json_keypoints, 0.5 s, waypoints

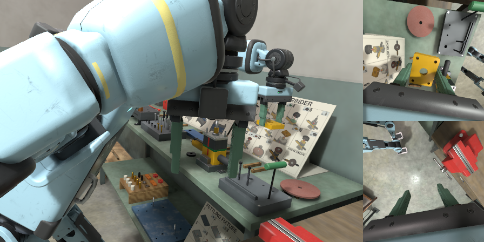R 344 -382 258, -1 -1 -100, 100 0 -1, 68. L 602 170 202, 1 0 -100, -91 -40 -1, 58. Base. Camera 314 -738 407, -2 97 -24, 100 3 7
{"right": {"points": [344.9, -381.5, 378.0, 300.0, -382.2, 258.2, 388.3, -382.5, 257.7]}, "left": {"points": [601.4, 169.5, 322.4, 566.7, 153.8, 202.2, 637.8, 185.2, 202.7]}, "base": [0.0, 0.0, 0.000]}

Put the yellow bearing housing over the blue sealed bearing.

{"right": {"points": [344.6, -381.3, 378.2, 299.8, -382.0, 258.4, 388.1, -382.3, 257.9]}, "left": {"points": [432.1, 228.7, 331.1, 403.0, 212.8, 210.9, 461.6, 246.7, 211.3]}, "base": [0.2, 0.1, 0.000]}
